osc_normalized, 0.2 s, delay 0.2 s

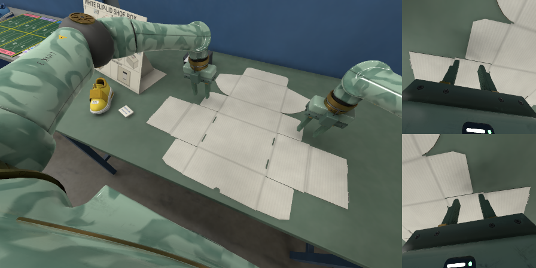R 606 -168 61, -1 7 -100, -1 -100 -7, 44. L 617 243 66, 0 -7 -100, -2 -100 7, 44. Base. Head 25 55. Camera 156 31 503, 52 24 -82, 42 -91 0

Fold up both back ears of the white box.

[0.013, -0.002, -0.097, 0.000, 0.000, 0.000, 0.21, 0.019, 0.001, -0.100, 0.000, 0.000, 0.000, 0.20, 0.000, 0.000, 0.000, 0.000, 0.000]
